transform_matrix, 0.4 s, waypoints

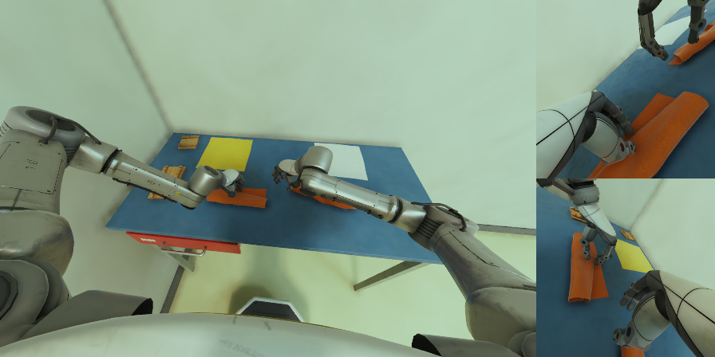R 588 -6 215, 1 0 -100, 67 74 1, 40, tips 14 23 134, 25 79 135, 7 79 136, -11 79 131. L 574 191 162, 4 -2 -100, -95 29 -5, 14, tips 16 -36 134, 25 -66 136, 6 -66 135, -11 -67 131. Base. Head 6 50. Camera 133 9 795, 64 7 -77, 11 -99 0
right matrix: -0.745 0.667 0.009 0.588 0.668 0.745 0.002 -0.006 -0.005 0.007 -1.000 0.215; gripper: 0.040; thumb: 0.014 0.023 0.134; index: 0.025 0.079 0.135; middle: 0.007 0.079 0.136; ring: -0.011 0.079 0.131
left matrix: -0.296 -0.954 0.043 0.574 -0.955 0.295 -0.022 0.191 0.008 -0.047 -0.999 0.162; gripper: 0.014; thumb: 0.016 -0.036 0.134; index: 0.025 -0.066 0.136; middle: 0.006 -0.066 0.135; ring: -0.011 -0.067 0.131
base: 0.000 0.000 0.000
head: 0.106 0.874

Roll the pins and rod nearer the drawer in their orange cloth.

right matrix: -0.745 0.668 0.009 0.588 0.668 0.745 0.002 -0.006 -0.005 0.007 -1.000 0.215; index: 0.025 0.078 0.135; middle: 0.007 0.078 0.136
left matrix: -0.296 -0.954 0.044 0.572 -0.955 0.295 -0.022 0.190 0.008 -0.048 -0.999 0.181; gripper: 0.016; thumb: 0.016 -0.035 0.134; index: 0.025 -0.067 0.135; middle: 0.006 -0.067 0.135
head: 0.107 0.874
